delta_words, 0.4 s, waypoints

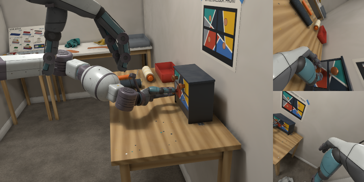R -110 122 458, 0 100 0, 99 0 10, 119, tips 21 -14 152, 30 130 154, 6 130 155. L 136 447 1063, 99 0 10, 9 -44 -89, 16, tips 22 -40 152, 33 -77 154, 9 -76 154. Base. Camera 536, -3 38 93, 100 7 0

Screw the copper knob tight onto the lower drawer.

R right 0 tipaway 0t500500500 L right 1 down 1 away 1 tipaway 26 tipleft 3 close 15t502474491i498513496m500512495 B500500500
